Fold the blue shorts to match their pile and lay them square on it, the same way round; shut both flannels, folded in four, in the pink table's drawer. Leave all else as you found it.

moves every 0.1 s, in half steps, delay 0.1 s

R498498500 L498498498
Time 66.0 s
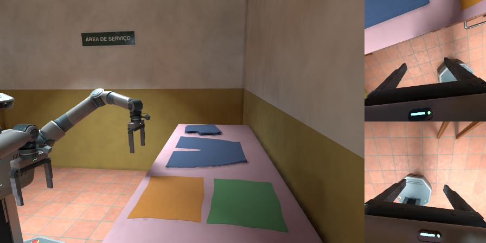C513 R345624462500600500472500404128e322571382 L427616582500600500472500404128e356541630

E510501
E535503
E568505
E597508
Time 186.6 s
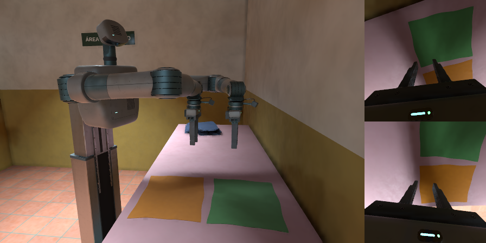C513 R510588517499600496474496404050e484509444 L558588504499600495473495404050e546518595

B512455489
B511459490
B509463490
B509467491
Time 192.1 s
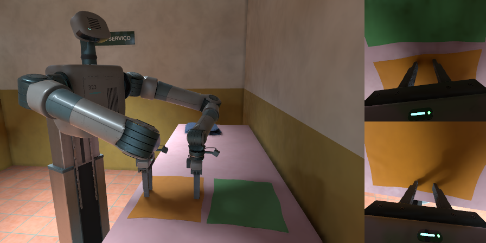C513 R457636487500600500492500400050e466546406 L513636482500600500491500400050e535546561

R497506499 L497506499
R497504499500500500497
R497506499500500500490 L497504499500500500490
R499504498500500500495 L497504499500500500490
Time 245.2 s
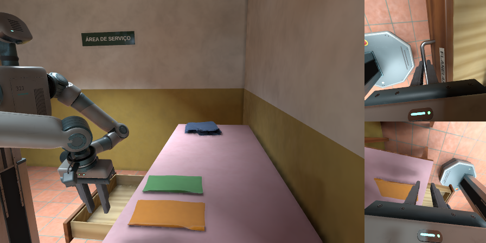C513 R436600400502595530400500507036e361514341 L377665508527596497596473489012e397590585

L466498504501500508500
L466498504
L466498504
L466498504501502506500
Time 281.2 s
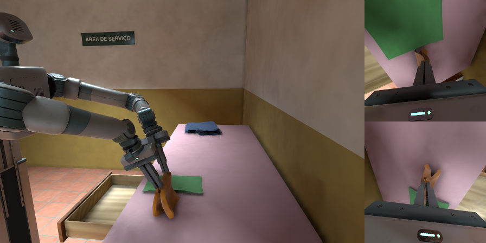C513 R474609450542589519409541511006e400517374 L478610484535587464591460490002e424544587

R447524508 L447524508
R447524508 L447524508
R447524508 L447524508
R447524510 L445526508
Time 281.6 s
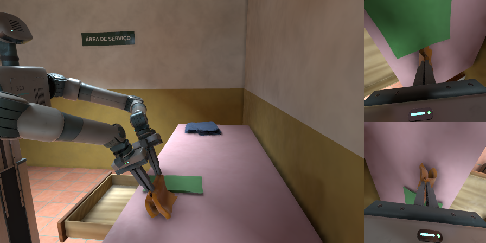C513 R466613452543588519410541511006e398520371 L470614485535587464591459490002e422548590

R445526510 L445526510
R447524510 L447526510
R447526510e493522495 L447526510
R447526510e496520498 L449524510
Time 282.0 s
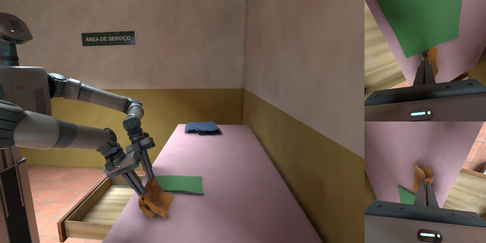C513 R457618453542589519409541511006e396525369 L461618487535587464591459490002e420552593

R447526512 L449526510
R451524511 L451524511
R457522509 L455522509
R465518508 L463518508
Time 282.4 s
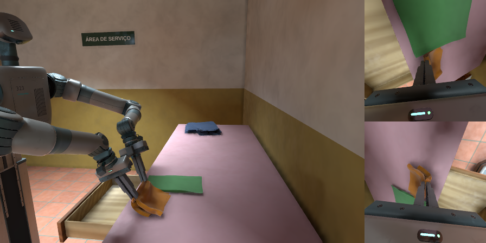C513 R449622455542589519409541511006e394528368 L453623488535587464591459490002e417556595

R471514507 L471514507
R480508504
hold
hold
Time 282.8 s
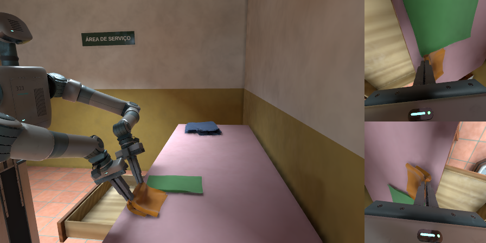C513 R445625456542589519409541511006e393532368 L449625489535587464591459490002e415558597

hold
R488500503 L488500503
R477502507 L477502507e498498504
R461508510 L461506510e495504509
R451512511500500502500 L451510511500502502500e489510513
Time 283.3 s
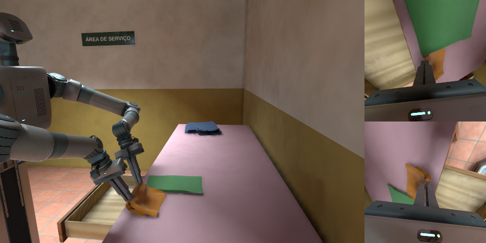C513 R443625456542589519409541511006e393532368 L447625489535587464591459490002e415559597

R447518512 L445516512e487516511
R445520514 L445520512500502504500
R445526514500500502500 L445526514
R447530514500500504500 L447530514500500504500
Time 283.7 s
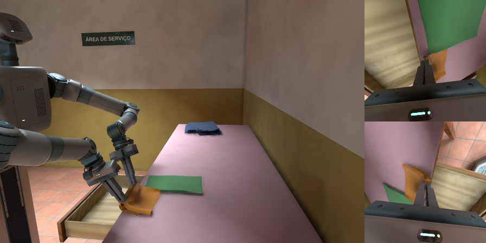C513 R435628458541589519409540511006e392536368 L439628491534587464591460489002e413561600

R451536513e499528508 L453536513
R457540513500500504500 L455542513500500504500
R461546510500500504500 L461546512500500504500
R465548510500500504500 L463548510
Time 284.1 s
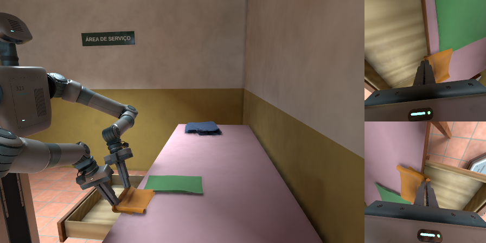C513 R428634460540590519408538511006e391542369 L431634493532588464592462489002e409565602

R465550508500500504500 L467548510500500504500
R465548508500500504500 L465548508
R463548508501500506500 L463548508501500506500
R461546508501500508500 L461548508503500508500
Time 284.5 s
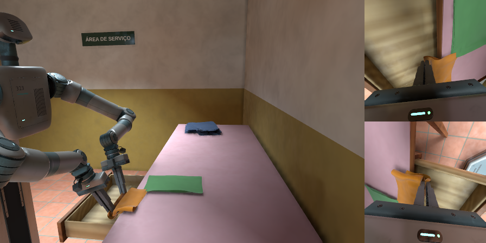C513 R422642461538591520407536511006e390548370 L426642495530588465593464489002e405570603

R460546506501500510500e497526510 L461546508503500510500
R458546506501500510500e499522510 L458546506501500510500e490516497
R454544505501500512500 L454542507501500512500
R448538506501498514500 L451538507501500514500
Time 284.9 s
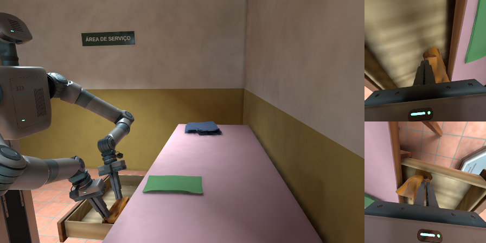C513 R416650462533592520406531511006e389553371 L420650496526590466594469489002e403574603

R445534508502500516500 L445534508502500518500
R443530508502500518500 L441528508502500518500
R440526506502500520500 L438524507502500520500
R438522507502500520500 L436520507502500520500
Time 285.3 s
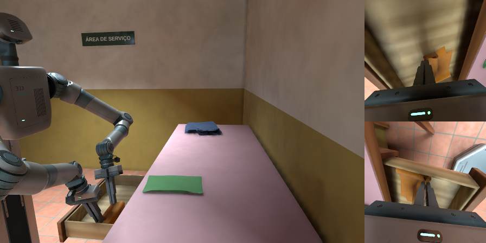C513 R407656464525594521403523512006e388557372 L411656497518592466597477489002e401576603

R440516506502500518500e503504506 L440516506502500520500
R442512506502500516500 L444512506502500516500
R454506505501500514500 L454506507501500514500
R464504504 L462504506501500510500
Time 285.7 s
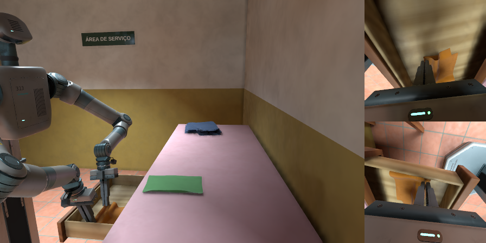C513 R398659465515596522402513512006e387558373 L402659498508594467599488489002e399578603

R478502502499500506500
hold
L494500501502500502500
hold
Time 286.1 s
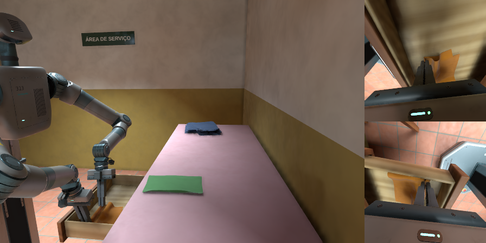C513 R393660465511597522401509512006e387559373 L397660499504594468599492489002e398579603

hold
hold
R496498500
R494500501 L496502502
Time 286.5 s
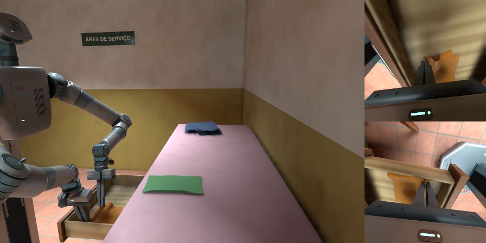C513 R393660465511597522401508512006e388559373 L397660499504595468599492488002e398579603

R492502501 L492504503
R488504501502498500500 L488506503
R486506501 L486508503
R484508502 L484510504
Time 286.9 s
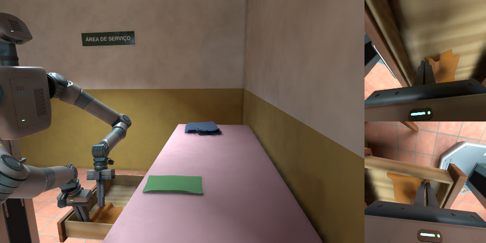C513 R392661465511597523401508511006e387560373 L396660499504595468599492488003e398579603

R486508501500500502500 L484512504
R502496500 L502498500
hold
hold
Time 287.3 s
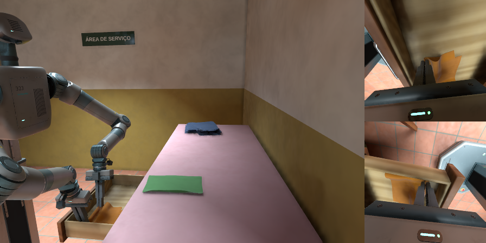C513 R391661465510597523401508511006e386561373 L395661499504595468599492488003e397580603

hold
R500498500500500498500
hold
hold
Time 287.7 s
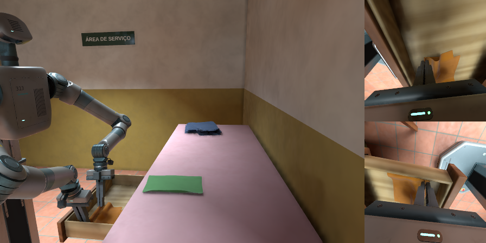C513 R392661465510597523401508511006e387560373 L396660499504595468599492488002e398580603

hold
R498500500500500500508 L500500500500500500511
hold
hold
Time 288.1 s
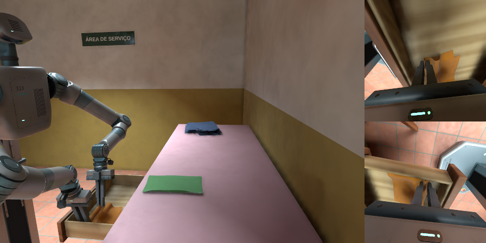C513 R392661465510597523401508511014e386560373 L396660499504595468599492488014e398580603

hold
hold
L498500500
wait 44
R498498500500500500506 L498498500500500500506
R498494498 L498494502
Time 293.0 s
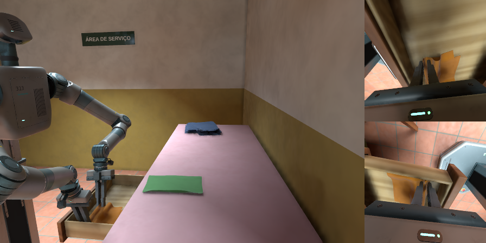C513 R392661465510597523401508511014e386560373 L396661499504595468599492488013e398580603

R498488498 L498488504
R497474494 L499474508
R497458490 L499458512
R499436490 L502436518
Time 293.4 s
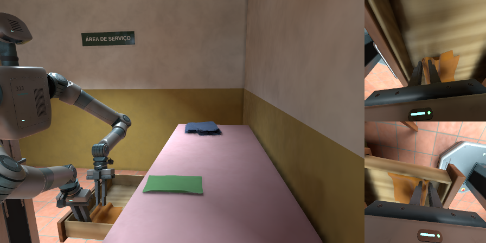C513 R392659465510597523401508511020e386559372 L396659499504595468599492488019e398579604

R503416494500500502500e516440484 L506418521
R510404497e525428489 L512406521500500502500
R518400498498500504500 L518404520500500504500
R528404503500500504500 L531406523501498506500
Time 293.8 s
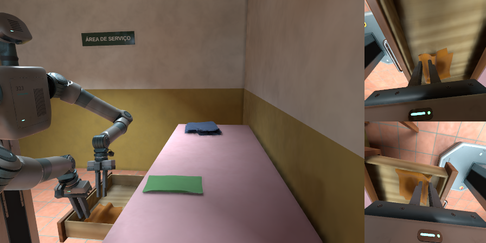C513 R392647464510597523401507511020e388551369 L397647502504595468599492489019e400573608

R543410507501498506508 L543412526501498506508e531428523
R558422516503498506500 L557422528503496506500e529426523
R571432523502496504511 L567432525502498504509
R579442528504496504500 L575444526504498504500
